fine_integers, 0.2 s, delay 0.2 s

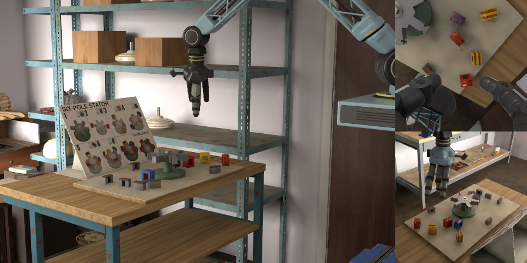R 749 234 1099, 4 -7 -100, 55 -83 8, 52, tips 0 -40 176, 30 124 158, 0 36 178, -30 124 158. Camera -572 1931 1385, 60 -78 -17, -79 -61 0
74880,23431,109873,29357,8867,339,5241,0,-3969,17572,3034,12405,15760,0,3602,17834,-3034,12405,15760

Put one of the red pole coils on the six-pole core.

76617,24189,103283,30261,3969,290,5201,0,-3912,17578,3034,12505,15646,0,3598,17808,-3034,12506,15645
